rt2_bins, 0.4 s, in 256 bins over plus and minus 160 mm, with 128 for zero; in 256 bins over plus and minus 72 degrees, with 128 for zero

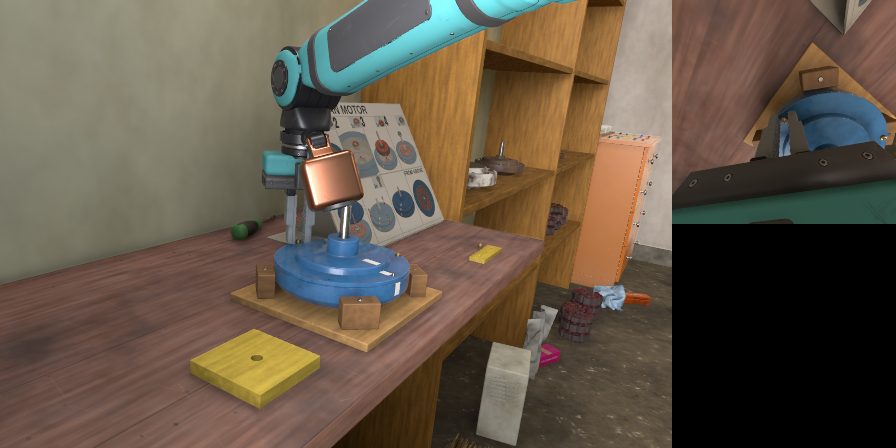R 634 -251 76, 1 0 -100, -67 -75 0, 13. Camera 182 353 297, 52 -81 -26, -83 -55 7

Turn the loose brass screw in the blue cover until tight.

0 128 128 128 129 128 91 255
